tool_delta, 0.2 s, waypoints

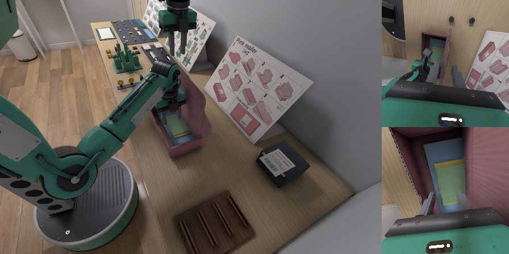R -49 503 506, 6 100 3, 89 -7 46, 50. L -32 276 615, -1 100 0, 89 1 45, 30. Base. Camera 569, 4 74 68, 100 -5 0

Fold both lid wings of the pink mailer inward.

R489491460501501464484 L500499500 B500500500
